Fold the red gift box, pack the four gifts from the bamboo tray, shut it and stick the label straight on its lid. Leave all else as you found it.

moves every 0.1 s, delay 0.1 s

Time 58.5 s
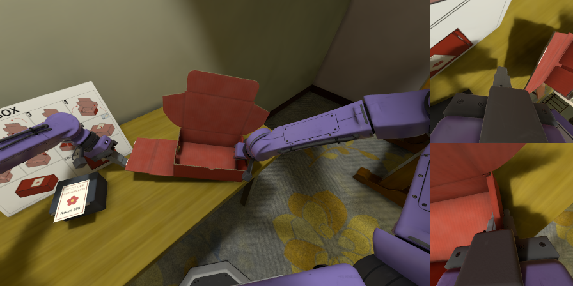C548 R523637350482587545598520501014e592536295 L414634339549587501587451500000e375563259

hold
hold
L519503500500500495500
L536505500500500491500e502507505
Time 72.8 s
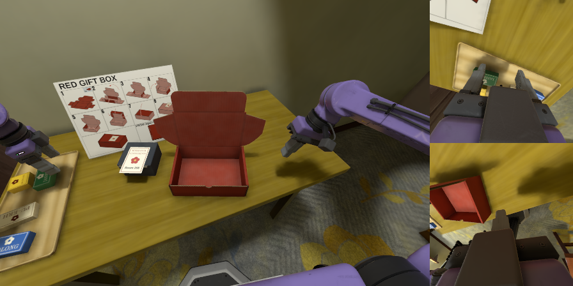C548 R555608332466594499594534499000e626561267 L360618327503600503548501412068e370556243

L449520498498514503500
L466514498499509503500
hold
hold
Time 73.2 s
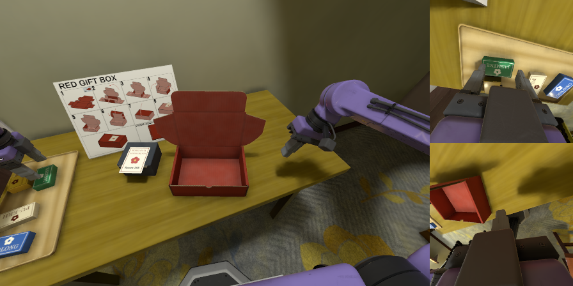C548 R555608332466594499594534499000e627561266 L346624327501600501534500406068e371558247

L497501500
hold
hold
hold
hold
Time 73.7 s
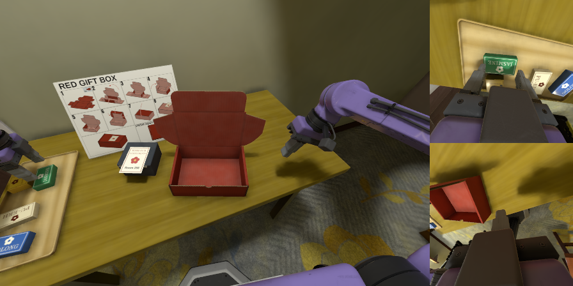C548 R555608332466594499594534499000e626561267 L344624327500600501534501406068e371558247

R501500499
hold
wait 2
L500500500500477499500
L500500500499454499500
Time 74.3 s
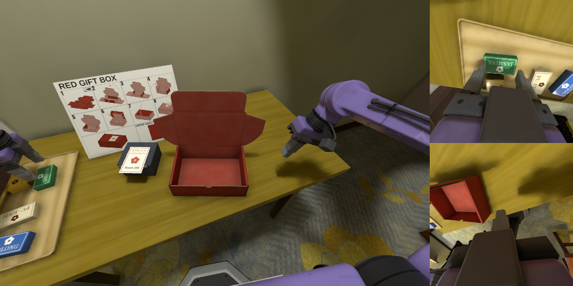C548 R555608331466594499594534499000e627561266 L344624327500600501534501406068e371558247

L500500500499434499500e503493503
L500500500499426499500
L500499500500423499500
L500500500500422499503
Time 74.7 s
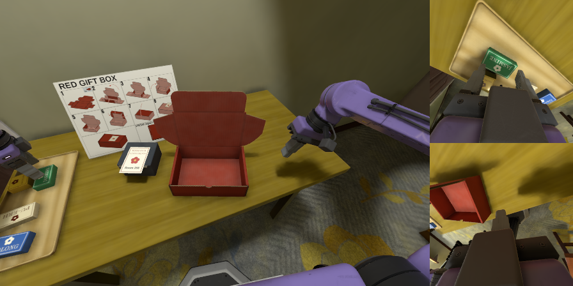C548 R555608331466594499594534499000e627561266 L344625327500600501583500445068e372556248

L500500499500421499500e504489503
L500500500499425499500
L500499500499444499500
L500500500500466499500
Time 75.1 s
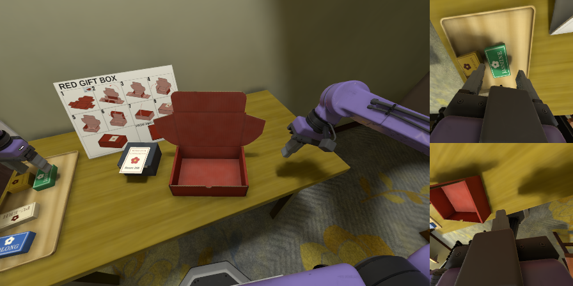C548 R555608331466594499594534499000e627561266 L344625327500600501598500522071e374552250

hold
hold
hold
hold
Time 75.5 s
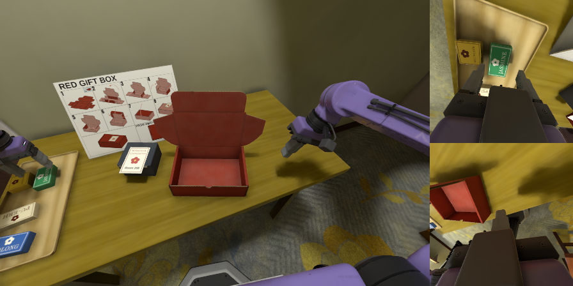C548 R555608331466594499594534499000e627561266 L344625327501600501591499542071e374552250

L499507501500500500497
L497515503
L496521504
L496524505500500500497
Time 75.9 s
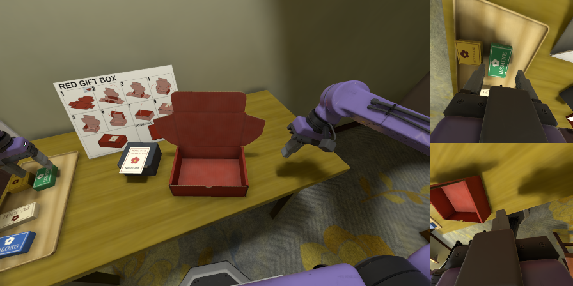C548 R555608331466594499594534499000e627561266 L344627327501600501591499542068e374553251

L497523504
L498522502500500500497e500511506
L499521501e499511504
L500519500
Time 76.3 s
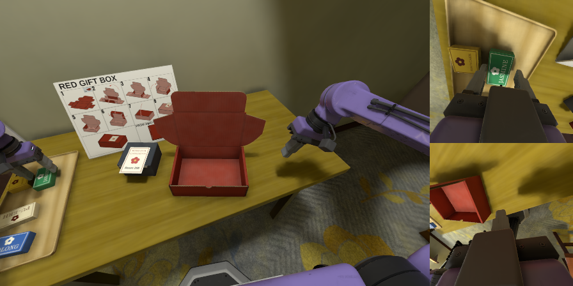C548 R555608331466594499594534499000e627561266 L343634328501600501591499542062e374556254

L500514500
hold
L500503500
L500501500500500500497
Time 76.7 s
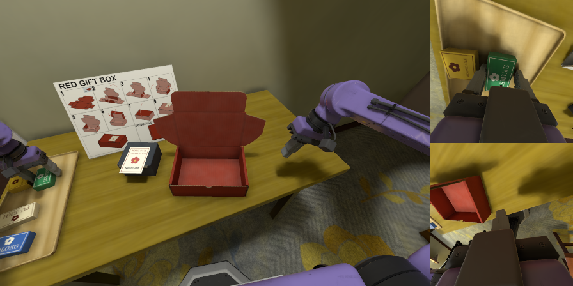C548 R555608331466594499594534499000e627561266 L343638328501600501591499542062e374558254

hold
hold
L500500500500500500497
hold
